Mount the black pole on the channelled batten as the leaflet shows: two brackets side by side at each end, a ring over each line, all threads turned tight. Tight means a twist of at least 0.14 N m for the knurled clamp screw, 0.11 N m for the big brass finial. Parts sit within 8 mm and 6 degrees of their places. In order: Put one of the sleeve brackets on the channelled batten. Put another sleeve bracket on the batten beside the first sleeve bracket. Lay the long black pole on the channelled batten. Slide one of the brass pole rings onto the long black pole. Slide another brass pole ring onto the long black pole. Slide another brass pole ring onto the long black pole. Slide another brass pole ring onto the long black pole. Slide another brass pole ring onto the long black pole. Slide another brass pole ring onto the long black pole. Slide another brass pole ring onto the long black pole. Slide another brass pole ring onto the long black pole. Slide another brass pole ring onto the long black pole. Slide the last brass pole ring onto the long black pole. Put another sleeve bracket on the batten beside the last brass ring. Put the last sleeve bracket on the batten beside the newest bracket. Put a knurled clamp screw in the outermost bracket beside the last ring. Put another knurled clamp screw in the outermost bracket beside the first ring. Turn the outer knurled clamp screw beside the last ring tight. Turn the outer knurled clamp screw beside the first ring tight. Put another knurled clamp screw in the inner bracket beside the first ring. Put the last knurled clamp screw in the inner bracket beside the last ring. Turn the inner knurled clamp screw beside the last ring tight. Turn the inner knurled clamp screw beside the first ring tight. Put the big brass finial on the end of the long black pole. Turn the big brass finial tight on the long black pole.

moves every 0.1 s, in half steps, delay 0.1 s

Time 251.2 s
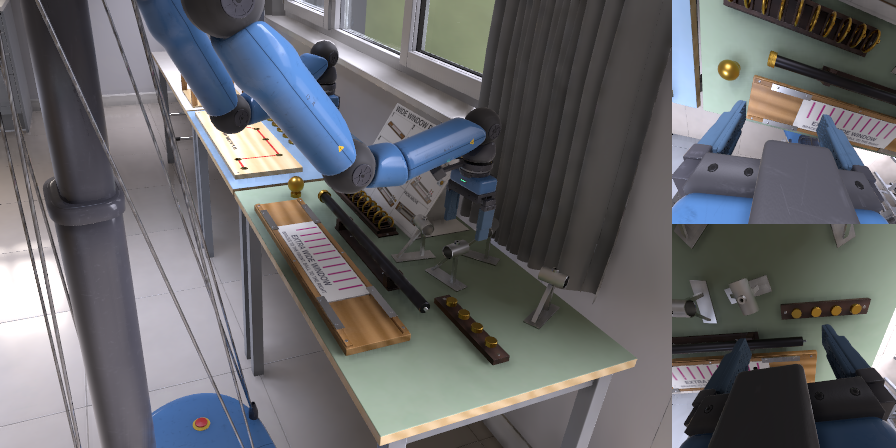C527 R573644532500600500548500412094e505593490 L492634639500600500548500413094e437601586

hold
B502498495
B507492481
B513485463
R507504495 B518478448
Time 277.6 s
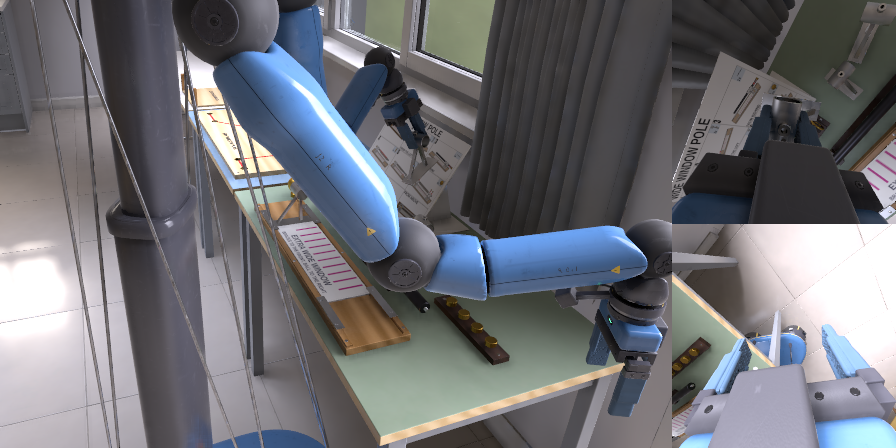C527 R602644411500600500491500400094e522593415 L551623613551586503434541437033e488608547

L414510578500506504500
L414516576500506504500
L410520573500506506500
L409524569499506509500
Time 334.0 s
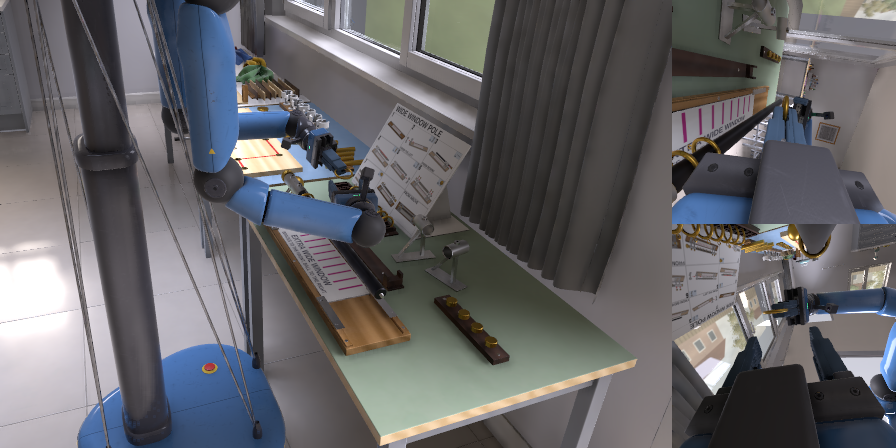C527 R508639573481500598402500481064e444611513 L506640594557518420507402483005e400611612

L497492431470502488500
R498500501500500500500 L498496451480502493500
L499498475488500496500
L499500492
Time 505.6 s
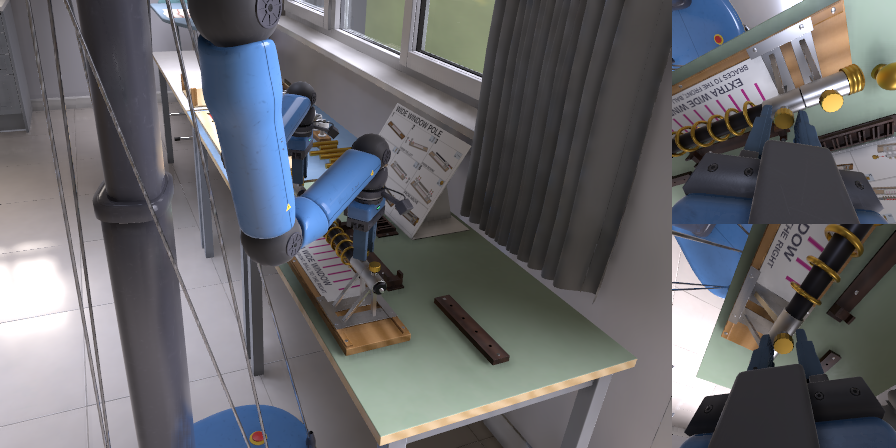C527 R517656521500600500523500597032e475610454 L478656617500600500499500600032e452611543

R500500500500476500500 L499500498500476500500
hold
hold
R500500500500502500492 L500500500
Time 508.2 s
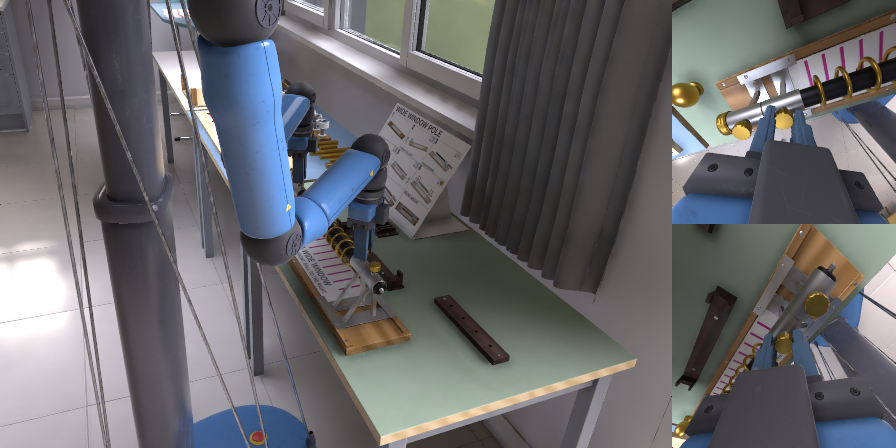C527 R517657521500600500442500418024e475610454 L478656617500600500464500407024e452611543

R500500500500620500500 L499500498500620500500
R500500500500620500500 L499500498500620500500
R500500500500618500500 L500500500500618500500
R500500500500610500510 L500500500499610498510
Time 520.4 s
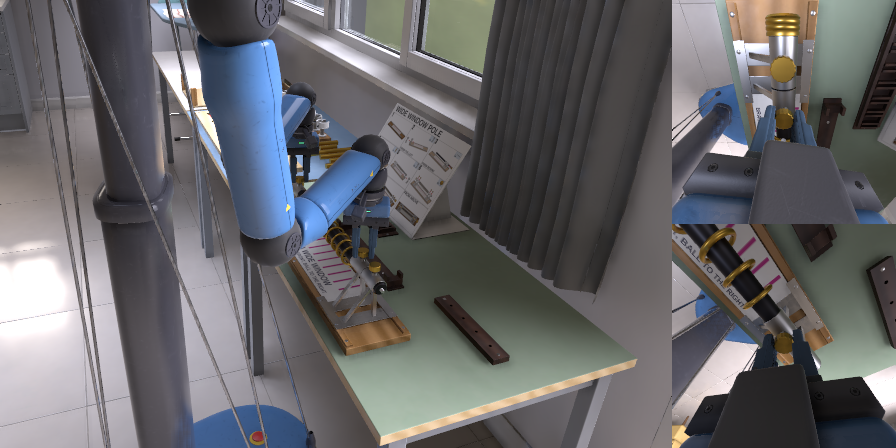C527 R517657521500600500596500473024e475610454 L477656617500600500600500497024e452611543

R500500500500620500500 L499500498500620500500
R501500502500620500500 L499500498500620500500
R501500502500618500500 L500500500500618500500
R500500500502618499500 L500500500500618500500
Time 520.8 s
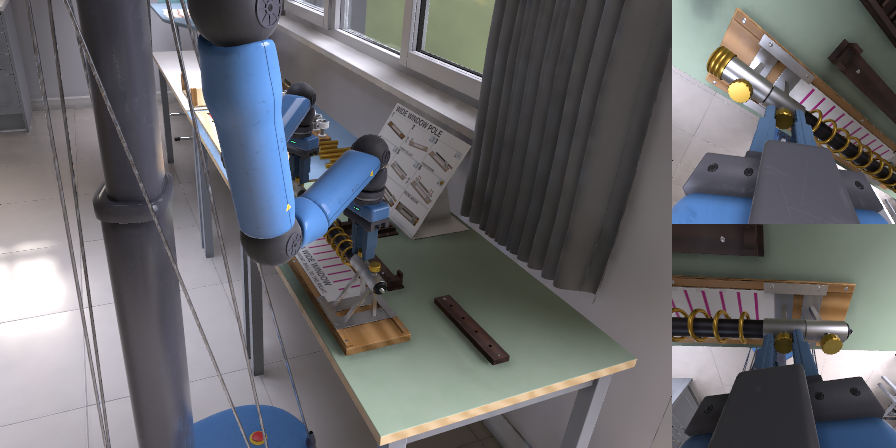C527 R517657521500600499539499408024e475610455 L477656617500600500560500420024e452611543

R500500500502620499500 L500500500499620498500
R503500501500620500500 L499500498499620498500
R503500501500620500500 L499500498500620500500
R500500500502618499500 L499500498500618500500
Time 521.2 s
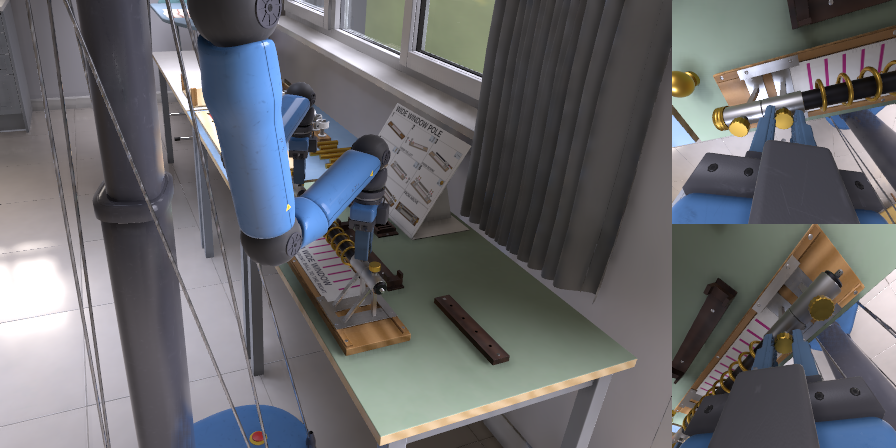C527 R517657521500600499452499413024e475610455 L477656617500600500474500403024e452611543

R500500500502618499500 L499500498500618500500
R500500500500620500500 L499500498500620500500
R502500499500620500500 L499500498500620500500
R500500500500618500500 L500500500500618500500
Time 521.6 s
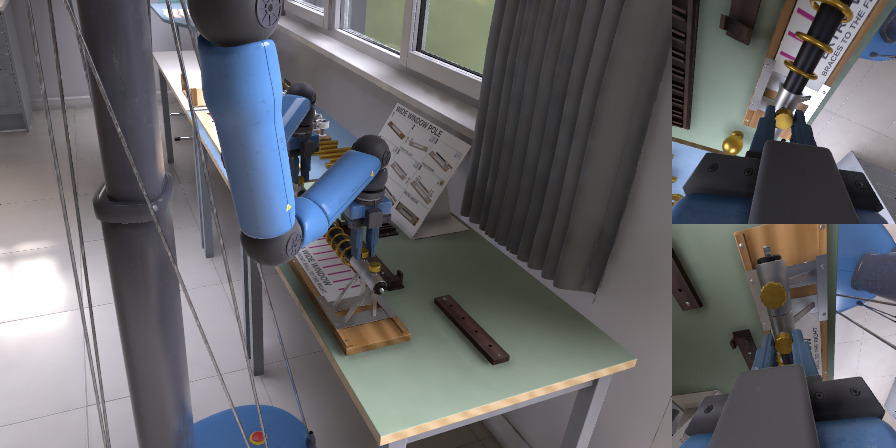C527 R517657521500600500401500483024e475610454 L477656617500600500408500460024e452611543

R500500500500610500510 L499500498499610498510
R500500500500570500508 L499500498499570498508
hold
R500500500500504500500 L499500498500504500500
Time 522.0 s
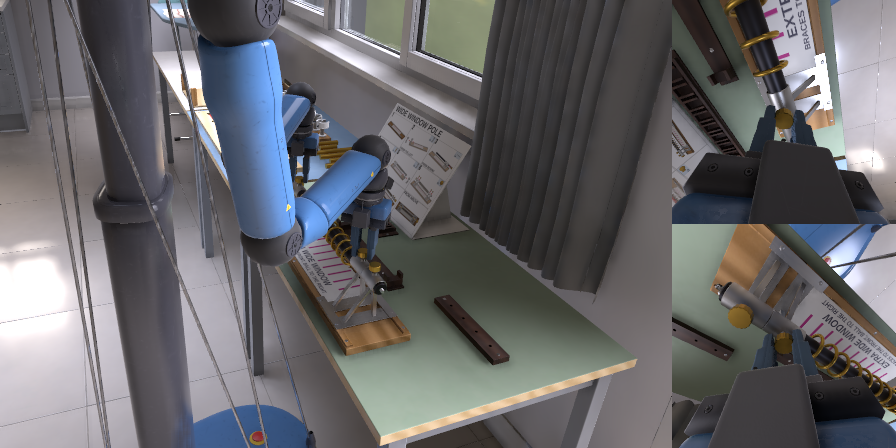C527 R517657521500600500407500536024e475610454 L477656617500600499401500512032e452611543

hold
hold
R500500500500492500500 L501500502500492500500
R500500500500452500500 L501500502500452500500
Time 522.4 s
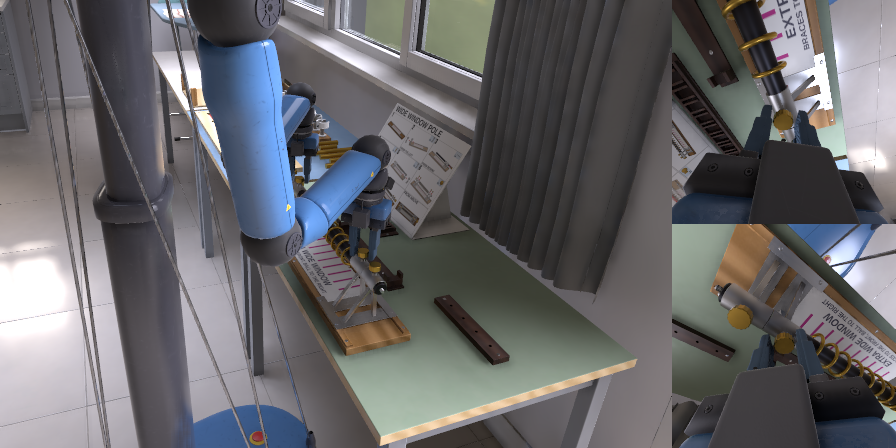C527 R517657521500600500406500534032e475610454 L477657617500600499401500510032e452611543

R500498500500410500500 L500500500500410500500
R500498500500392500500 L499500498500390500500
R500500500500388500500 L500498500500388500500
R499500498500386500500 L500498500500388500500
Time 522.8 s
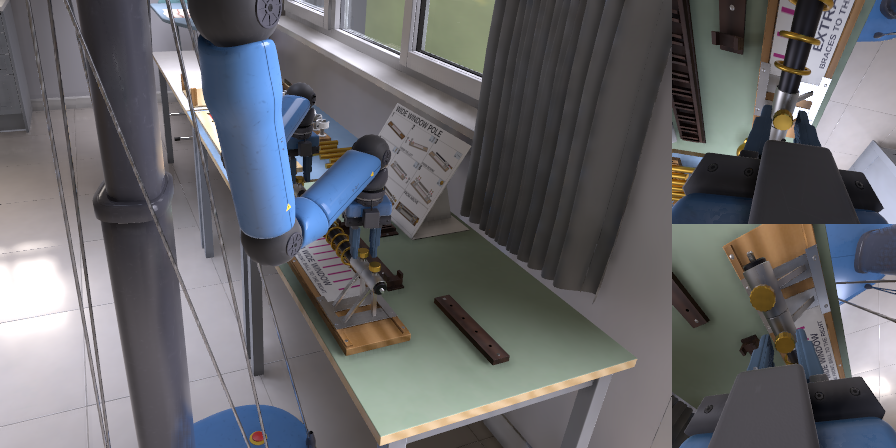C527 R518657521500600500408500461032e475610455 L477657617500600500420500439032e452611543

R500500500500386500500 L500500500500388500500
R500500500500388500500 L500500500500386500500
R500500500500388500500 L500500500500386500500
R500500500500388500500 L500500500498388501500
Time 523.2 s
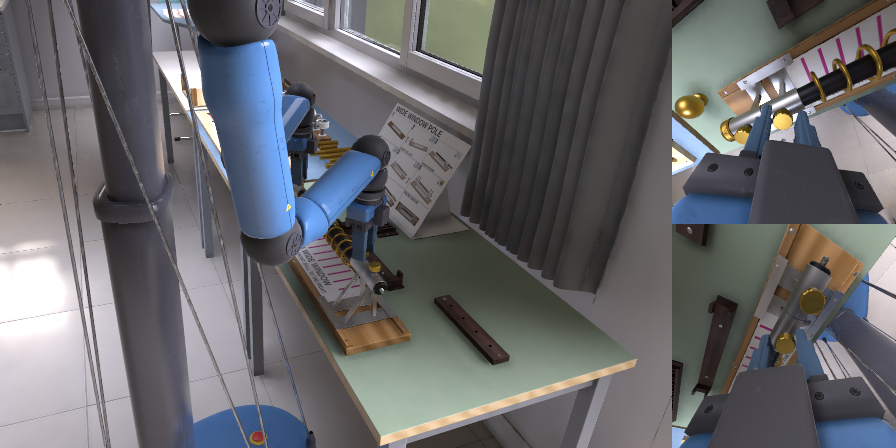C527 R518657521500600500470500405032e475610454 L477657617501600500494500400032e452611543

R500498500500388500500 L500498500498388501500
R500498500500386500500 L500498500500388500500
R500500500500386500500 L500500500500388500500
R499500498500388500500 L500500500500386500500
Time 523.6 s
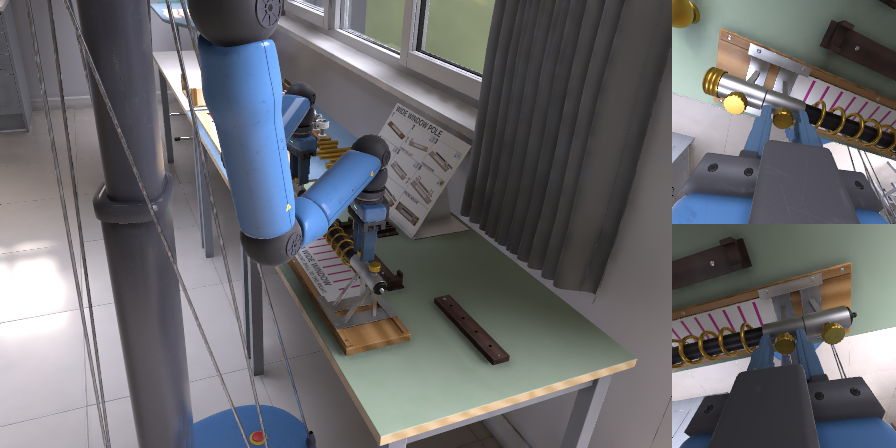C527 R518657521500600500552500414032e475610454 L477657617500600500570500429032e452611543

R499500498500388500500 L500500500500386500500
R500500500500388500500 L500500500498388501500
R500500500500386500500 L500500500498388501500
R500498500500386500500 L500498500500388500500
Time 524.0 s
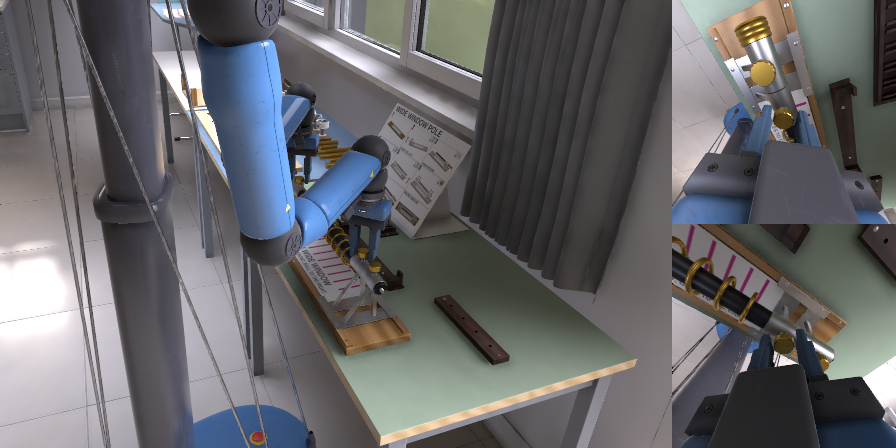C527 R517657521500600500599500483032e475610454 L478657617500600500600500507032e452611543

R500498500500388500500 L499500498500388500500
R500500500500388500500 L499500498500386500500
R500500500500388500500 L500500500500386500500
R500500500500388500500 L500498500500388500500
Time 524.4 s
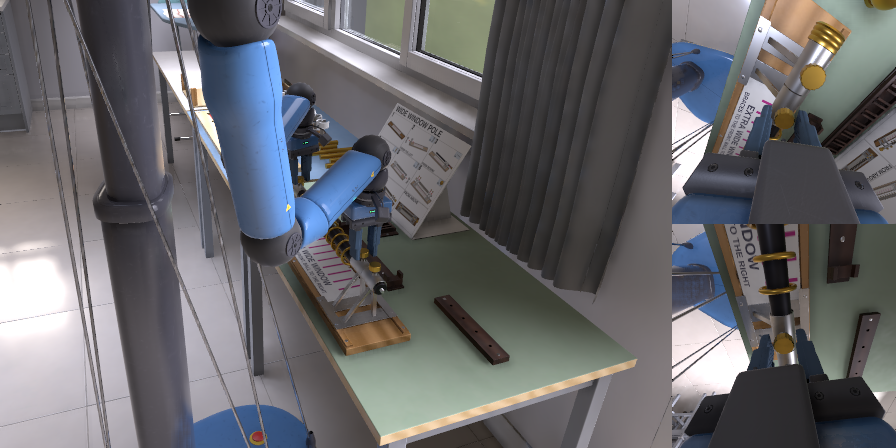C527 R518657521500600500578500563032e475610454 L477657617500600500560500580032e452611543

R500500500500386500500 L500498500500388500500
R500500500500386500500 L500500500500386500500
R500500500502396499468 L500500500500394500468
R498498501502434499500 L500500500500434500500
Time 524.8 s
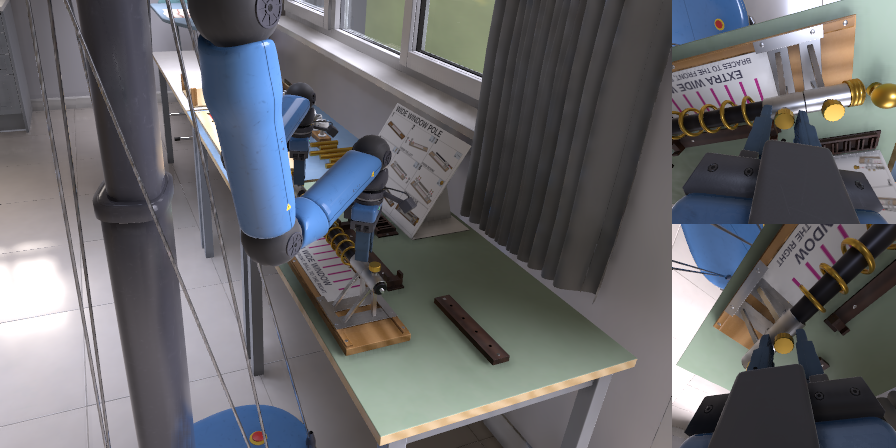C527 R518657521500600500506500600032e475610454 L477657617500600500482500598032e452611543

hold
R500500500
hold
hold
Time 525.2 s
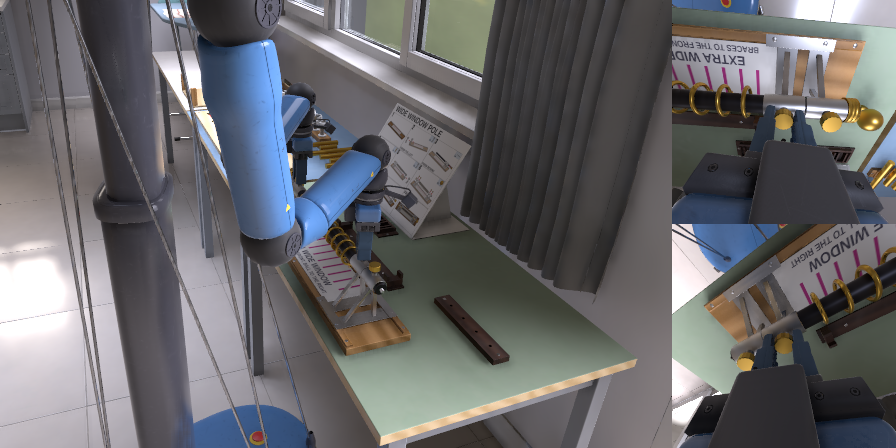C527 R517657521500600500496500600024e475610454 L477656617500600500472500596023e452611543

hold
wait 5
R500500500500546500500 L500502500500546500500
R500500500500594500500 L500502500500594500500
R500500500498612501500 L499502498500612500500
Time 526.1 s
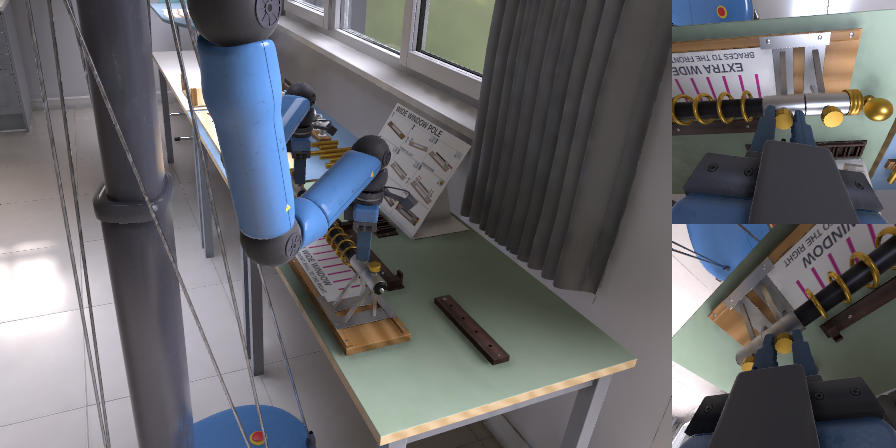C527 R517657521500600501530499595023e475610454 L477657617500600500506500600023e452611543

R500500500498612501500 L499502498500614500500
R500500500500612500500 L500502500500612500500
R500500500500614500500 L500502500500612500500
R501500502500614500500 L501502497500614500500
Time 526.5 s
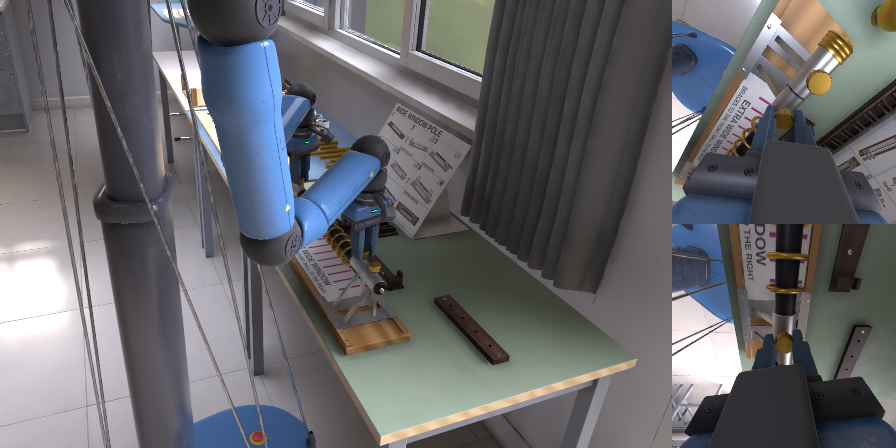C527 R517657521500600500592500540023e475610454 L477657617500600500579500561023e452611543

R501500502500612500500 L501502497500614500500
R501500502501612502500 L499502498500614500500
R501500502501614502500 L500502500499612498500
R500500500500614500500 L499502498499612498500
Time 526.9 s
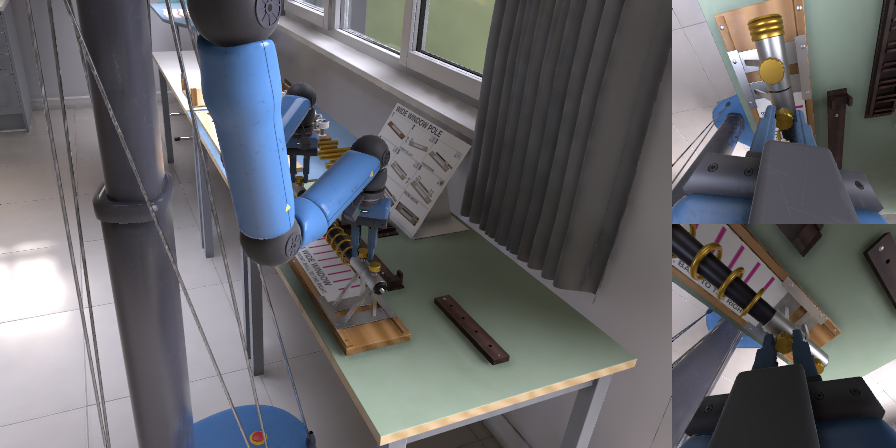C527 R517657521500600500590500457023e475610454 L477657617500600500598500480023e452611543

R500500500500612500500 L499502498500614500500
R500500500501612502500 L499502498500614500500
R501500502501614502500 L499502498500612500500
R501500502500614500500 L499502498500612500500
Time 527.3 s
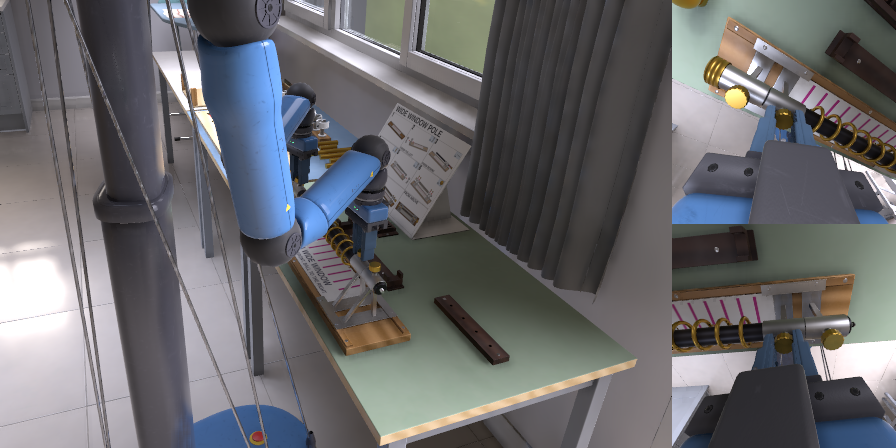C527 R517657521500600500527500404023e475610454 L478657617500600500550500413023e452611543

R501500502500612500500 L499502498500612500500
R500500500500612500500 L499502498498612501500
R500500500500612500500 L499502498498614501500
R500500500500612500500 L499502498500614500500
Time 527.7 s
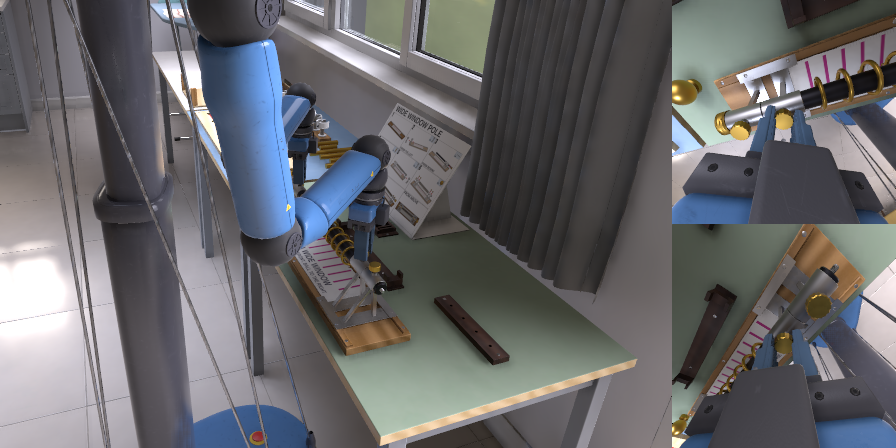C527 R517657521500600500446500416023e475610454 L478657617500600500467500406023e452611543

R500500500500614500500 L499502498500612500500
R500500500500614500500 L499502498500612500500
R500500500500612500500 L500502500500614500500
R500500500500614500500 L500502500500614500500
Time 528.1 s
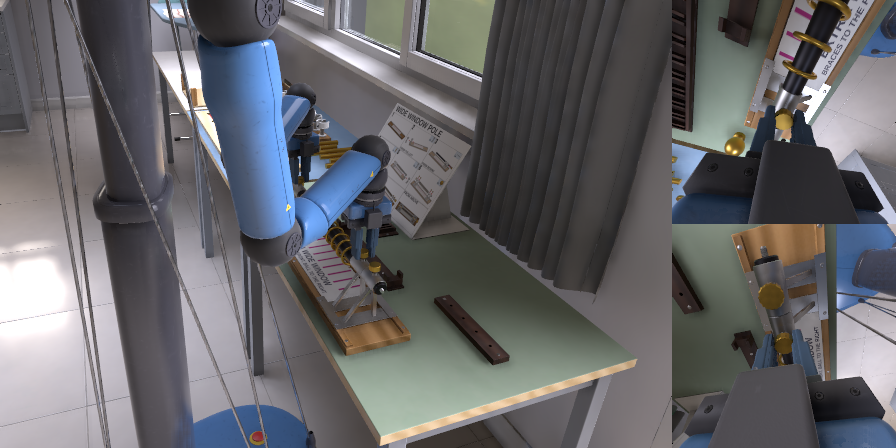C527 R517657521500600500401500485024e475610454 L478657617500600500407500462023e452611543

R500500500500608500500 L499502498500606500500
R500500500500568500500 L499500498500568500500
R500500500500524500500 L500500500
hold
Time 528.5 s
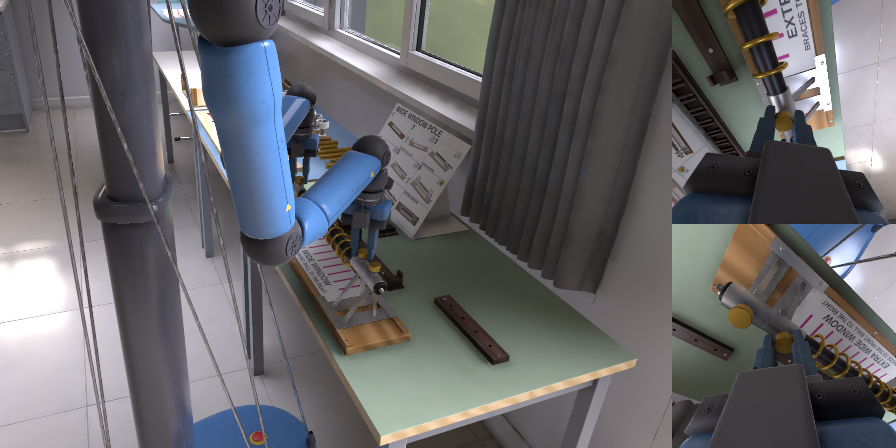C527 R517657521500600500406500535024e475610454 L477657617500600500401500512023e451611542

hold
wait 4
R500502500500500500519 L501500502500502500519
hold
hold
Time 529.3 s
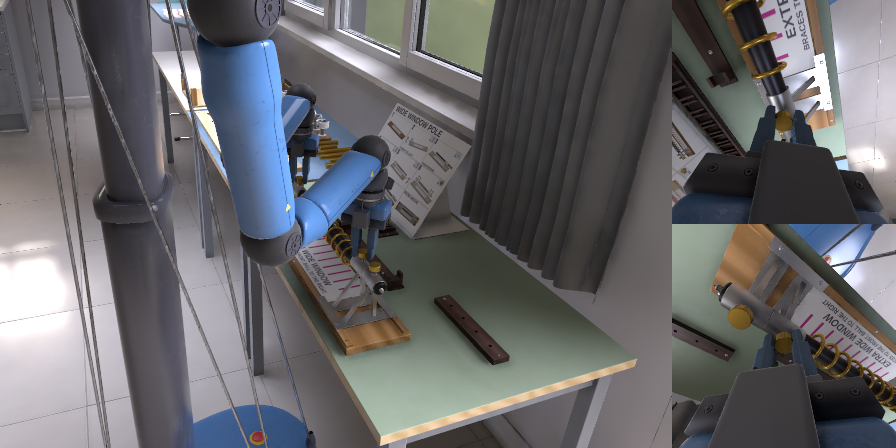C527 R517657521500600500406500535023e475610454 L477657617500600500401500513023e452611543

hold
hold
hold
hold
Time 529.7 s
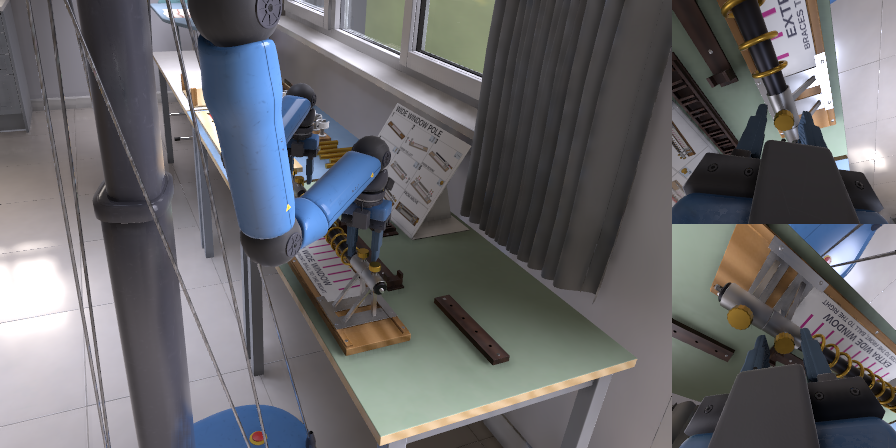C527 R517657521500600500406500535042e475610454 L478657617500600500401500513042e452611543

hold
R500486500 L499486498499498498500
R501466502500496500500 L500464500501494497500
R507456506501488497534 L499454503503486497500
R513462512502476495500 L497462503504476494500
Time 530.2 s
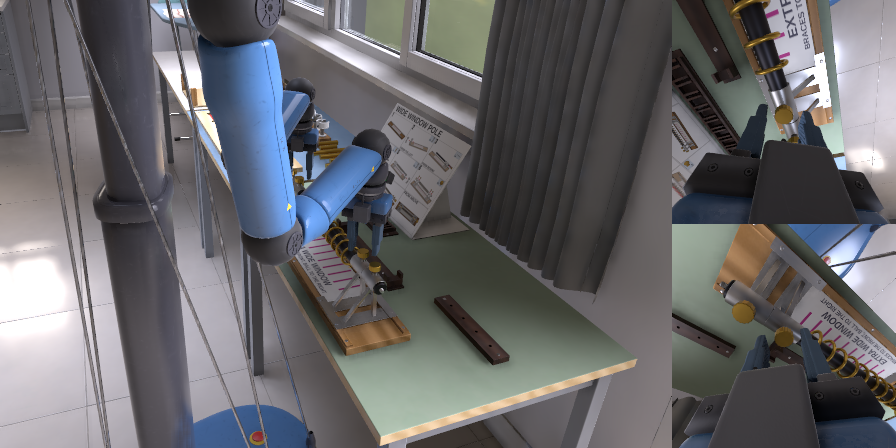C527 R518651521501600501405500532042e475610455 L477651617502600501400502507042e452611543

R522470517502460495500 L494468507505458492500
R531474525500442494500 L493468509506438489500
R538476531500426494500 L491468514505422485500
R543480535498414494500 L489472517504410483500
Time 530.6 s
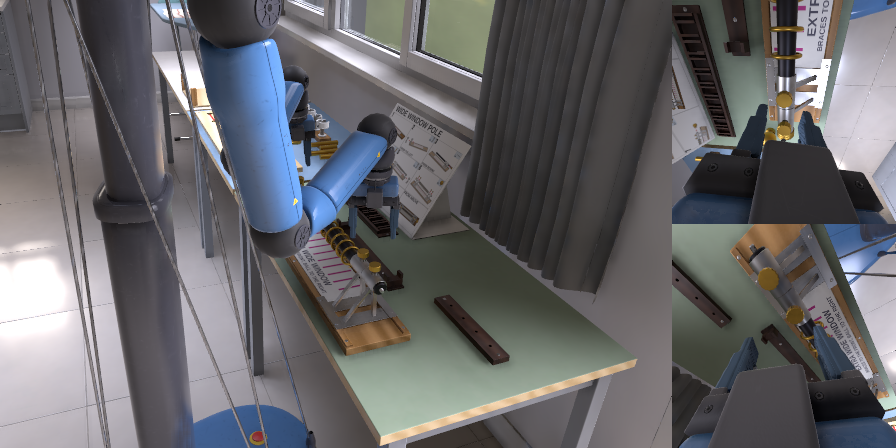C527 R524646527504600503401505490076e479608461 L476644619508599508407511464042e452611542

R548488535496408495500 L488478520502404484500
R549496533494404496500 L486484520498402484500
R546504531493404498500 L484490519494402483500
R545508534494404500500 L484494519494402483500
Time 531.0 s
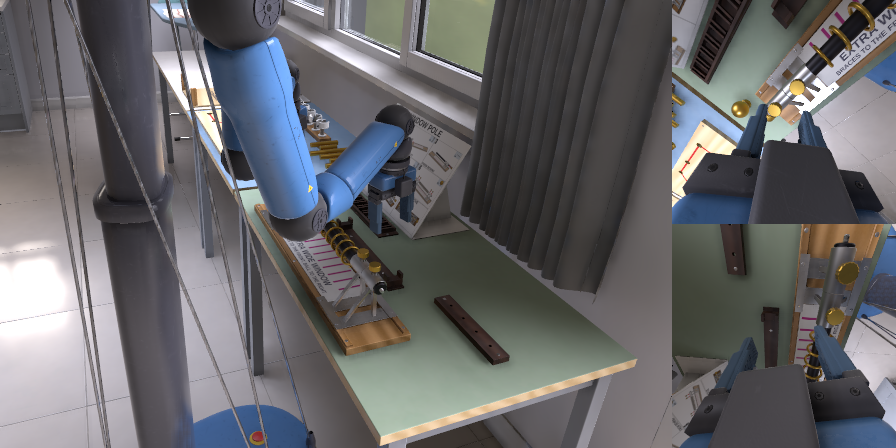C527 R535645534505600502432505427076e487604470 L473640624512598515457519412042e452611542

R543514535494404500500 L484496519492402484500
R543518533494406502500 L484500519490402485500
R538518531497412503500 L483502517490402485500
R532518528499422503500 L483504517490402485500
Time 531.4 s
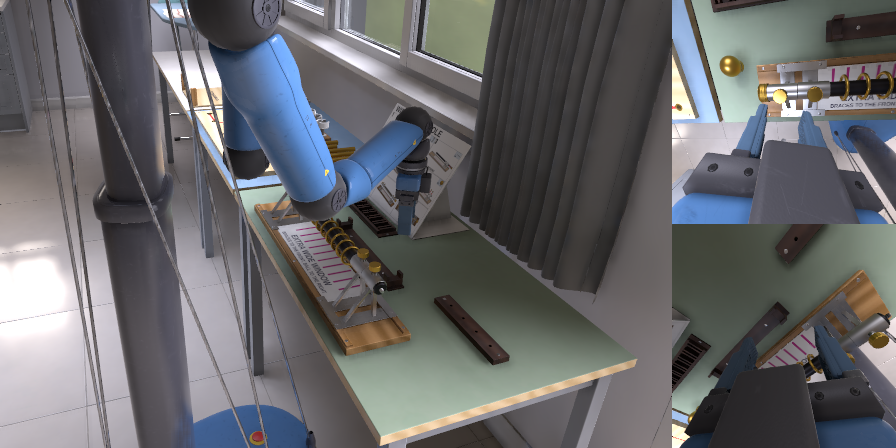C527 R544648541502600500495500400076e494598478 L469640628512598517531513406042e453611544

R526518524499436503500 L482504515488402485500
R521514520501448502500 L482506515488400485500
R517510515500460500500 L482508515488400485500
R510508509500472500500 L480508514488402485500
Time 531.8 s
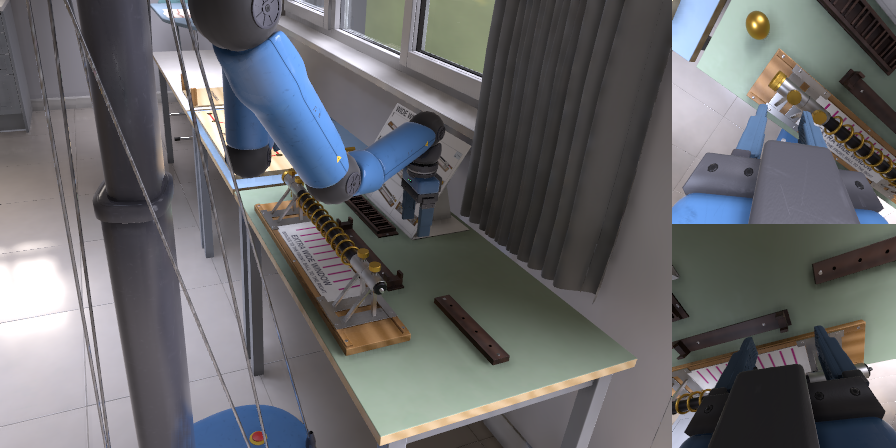C527 R549652546500600500535500406076e499594483 L465641631510598517588499452042e453611546

R505504507500484500500 L479508512489402487500
L479508512489402487500
L479510512489402487500
L478510511489402489500
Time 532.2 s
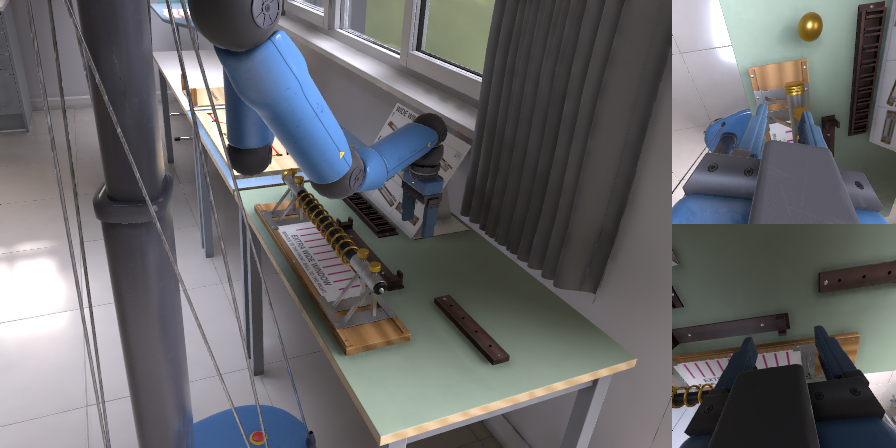C527 R549652547500600500542500409076e500593484 L461643634508598515596488524042e453611550

L480510510489400489500
L479510508489400489500
L478510509490400491500
L477508507490400491500
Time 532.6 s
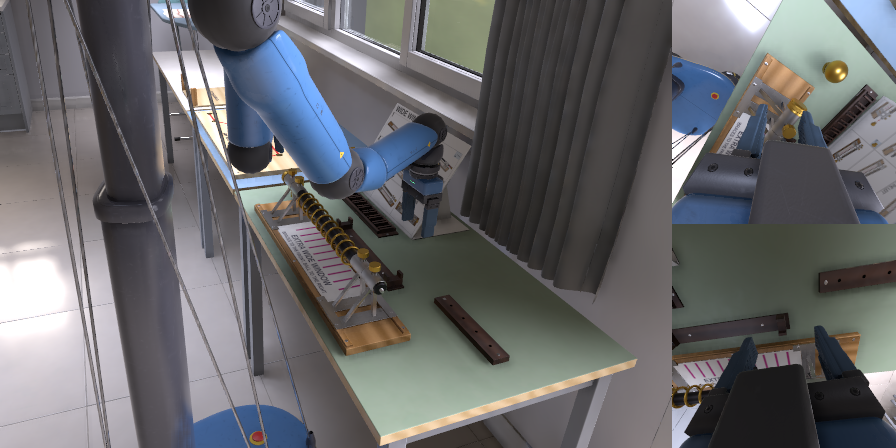C527 R549652547500600500542500409076e500593484 L456646636505599512552487584042e453611553

L477508507491402493500
L477508507491402493500
L478508504492400495500
L477508502492400495500
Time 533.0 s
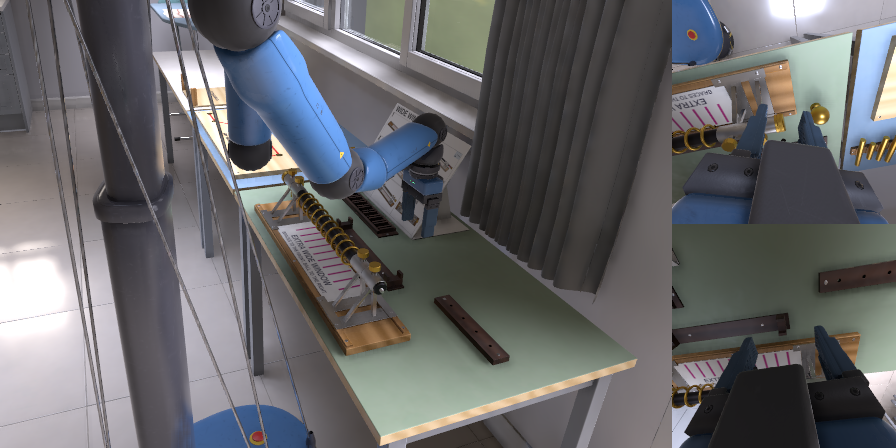C527 R549652547500600500542500409076e500593484 L451648637503600508470493595042e453611556

L475508503492402497500
L475508503492402497500
L477508502493408498500
L479506502494418500500
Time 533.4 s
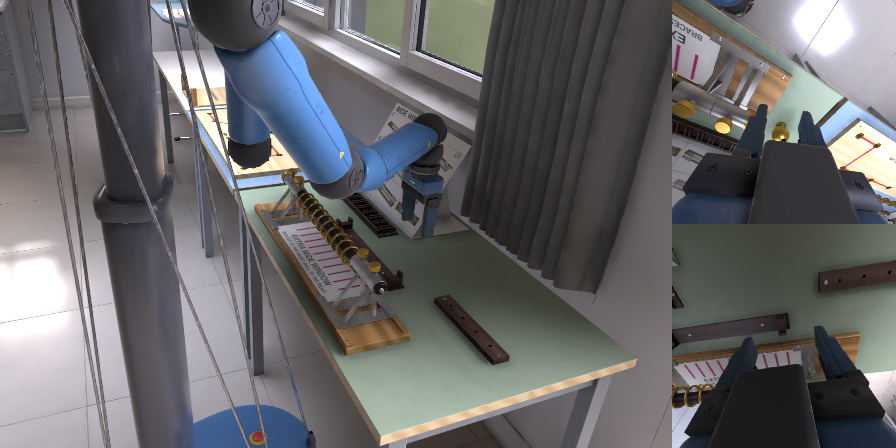C527 R549652547500600500542500409076e500593484 L446650638501600504419499559042e452611559

L483504500494432500500
L487502499496444500500
L491502499498458501500
L494502500498472501500
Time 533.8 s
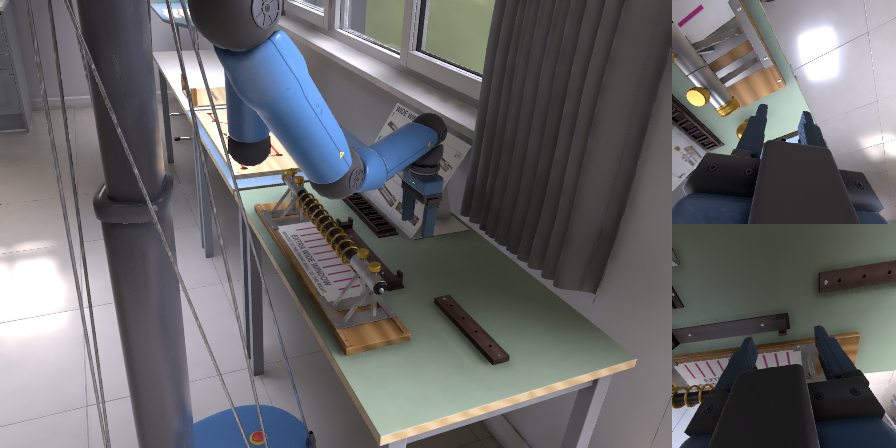C527 R549652547500600500542500409076e500593484 L443650638500600500402500520042e452611561

L496500500498484501500
L498500501500494500500
hold
hold
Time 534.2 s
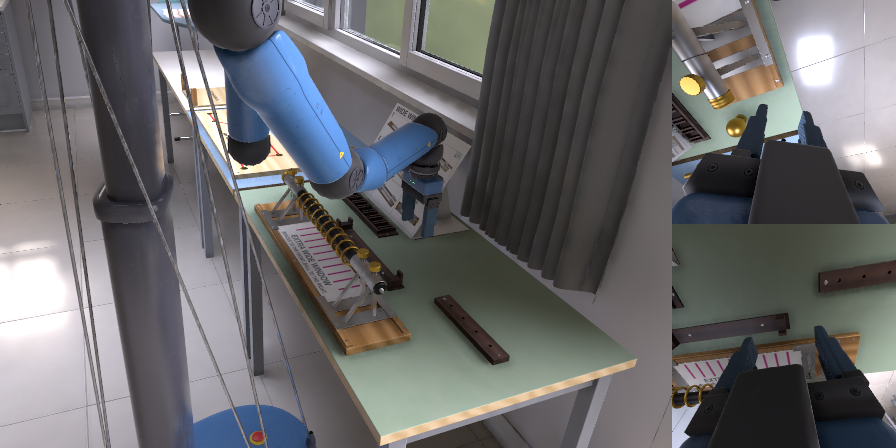C527 R549652547500600500542500409076e500593484 L442651638500600500401500512042e452610561

hold
B500501501
B499505504
B499511509
B498518513
R500500504500500500500 B497523518
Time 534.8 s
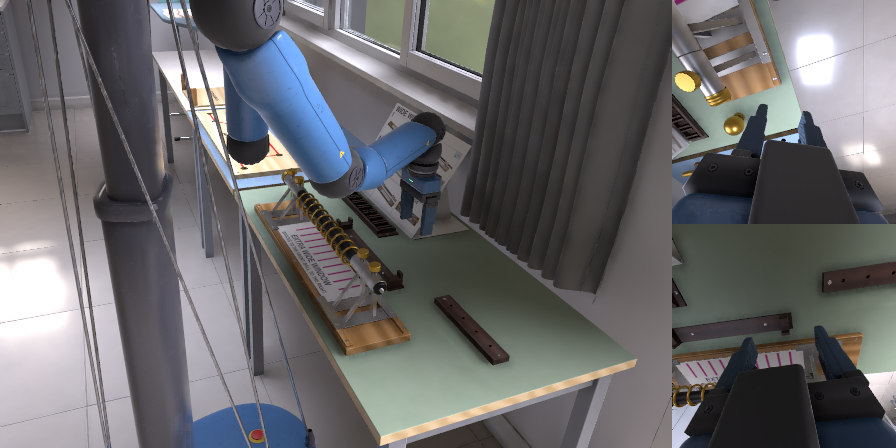C527 R548652551500600501543500410076e499593489 L439650641500600500401500511042e449610565

B496528522
B495532526
B495537528
B494540531
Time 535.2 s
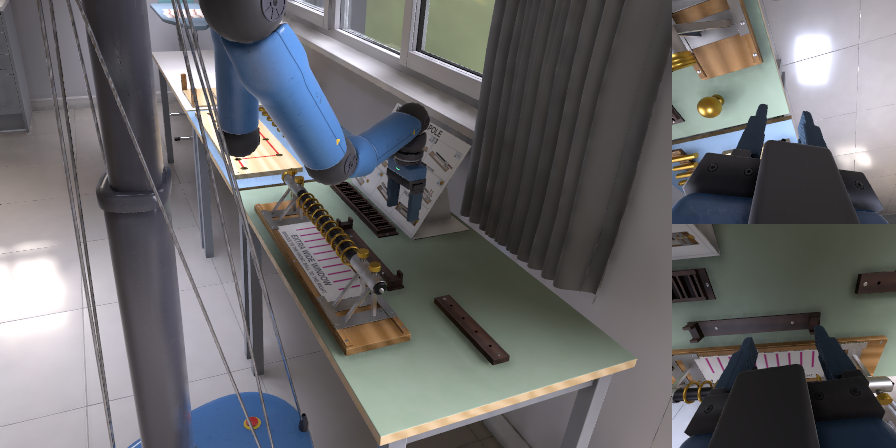C527 R540652572500600501549501413076e495593507 L425651653500600500400500504042e440610580

B494543534
B493545536
L498500501 B493547537
B492547538
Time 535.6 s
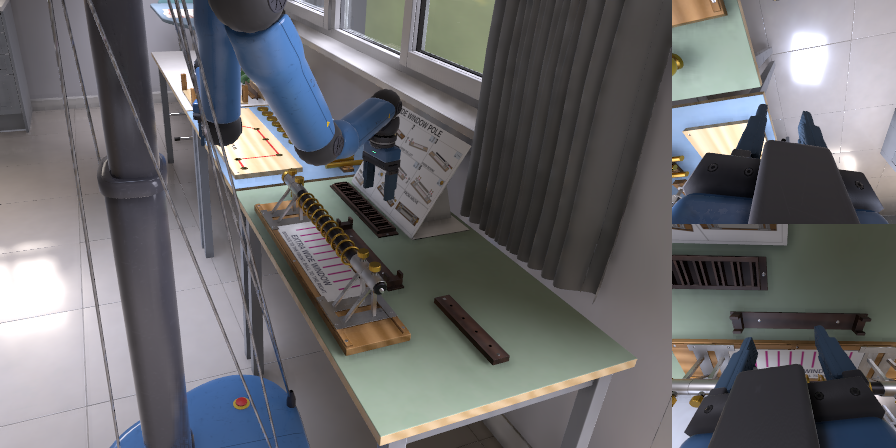C527 R526652600500600501558500419076e488593532 L403651670500600500400500493042e424610598

B492548538
B493547538
B493546537
B493544535
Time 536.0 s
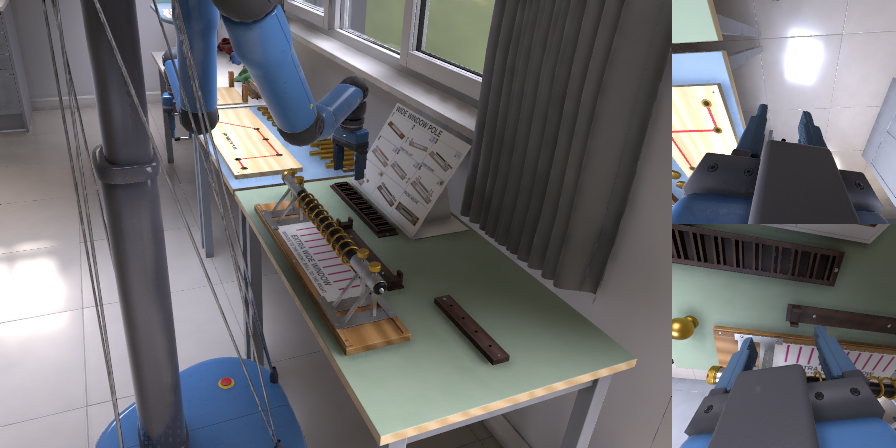C527 R506652630500600500567500426076e477593558 L376651684500600500402500481042e406610616

B494542533
B495539531
B495535528
B495530524
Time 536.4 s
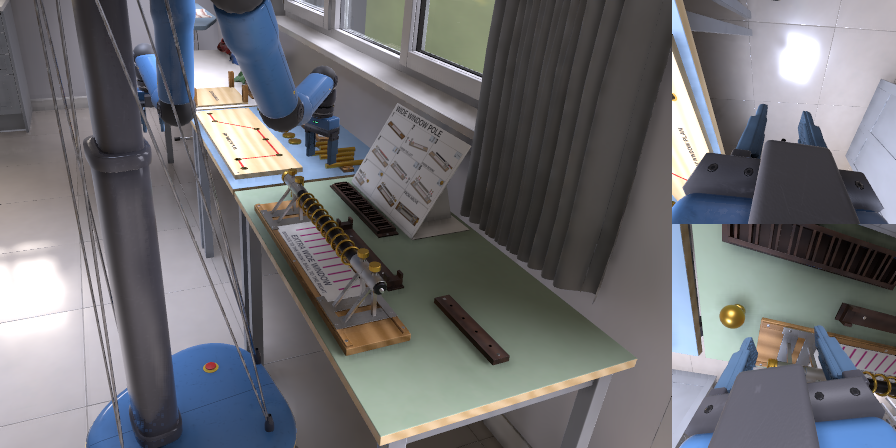C527 R487652654500600500574500433076e465593578 L352651695500600500404500472042e390610629

B496525520
B498520516
B499515512
B499510508
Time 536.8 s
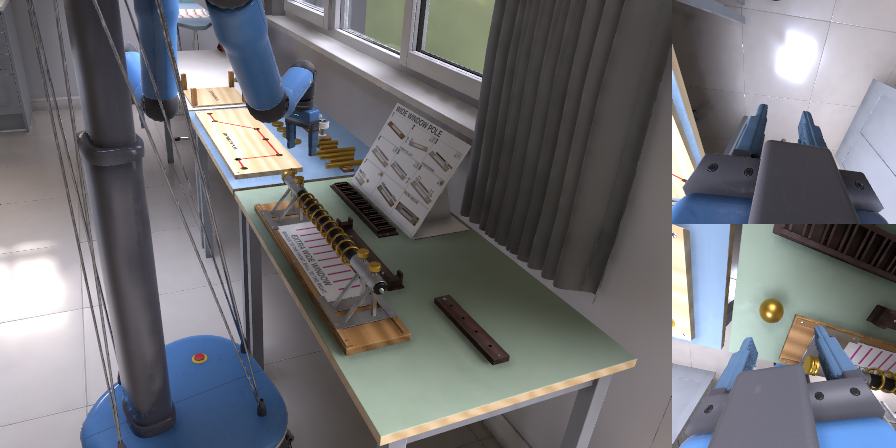C527 R474652666500600500578500438076e458593588 L337651699500600500406500466042e380610635

hold
hold
hold
hold
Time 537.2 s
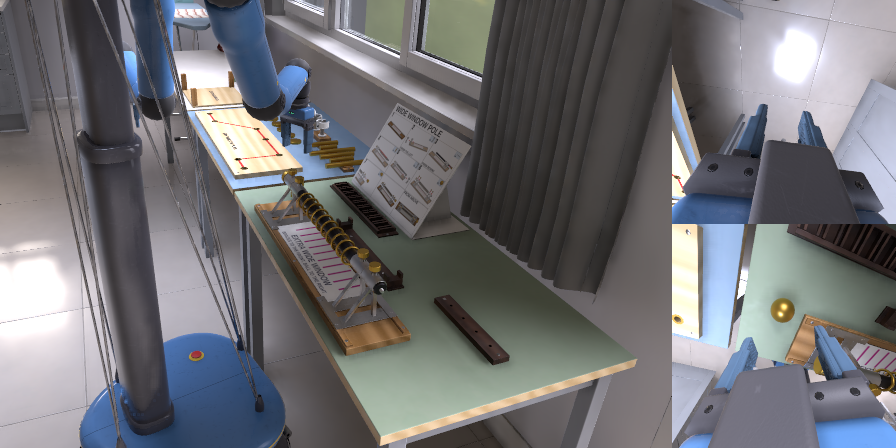C527 R473652668500600500579500438076e458593589 L335651700500600500406500465042e379610636

hold
hold
hold
hold
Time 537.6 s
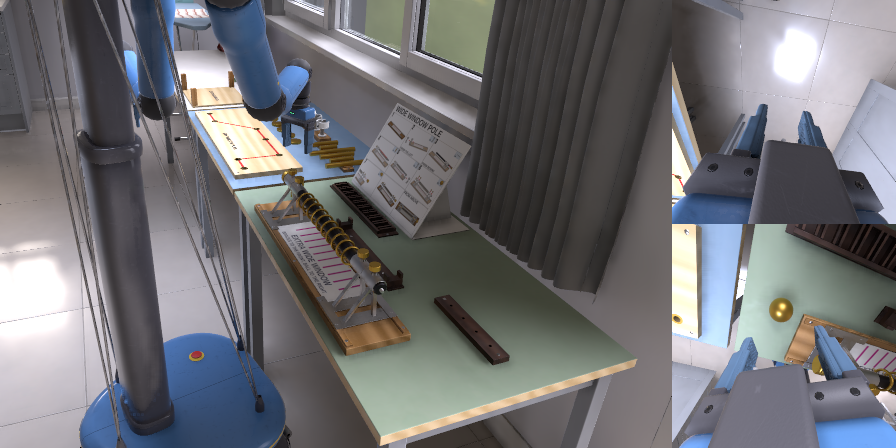C527 R473652668500600501579500438076e458593589 L335651700500600500406500465042e379610636

hold
hold
R500504500 L500504500
R500516500e500518500 L500516500e500518500
